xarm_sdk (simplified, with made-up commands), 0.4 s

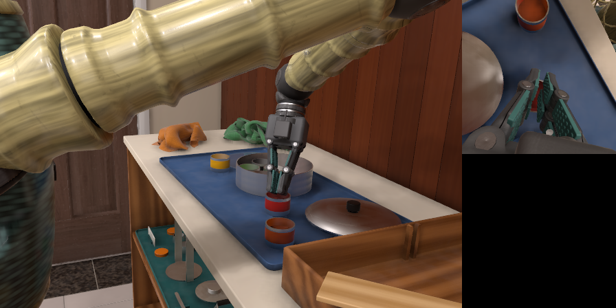R 631 -72 69, -36 -25 -90, -57 82 0, 9. Camera 67 -747 386, 53 80 -28, 84 -54 3
arm.set_servo_cartesian([630.8, -72.3, 68.6, -179.7, -25.9, -145.2])
arm.set_gripper_position(70)

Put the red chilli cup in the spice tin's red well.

arm.set_servo_cartesian([630.1, -72.0, 58.7, -179.8, -25.7, -145.2])
arm.set_gripper_position(73)
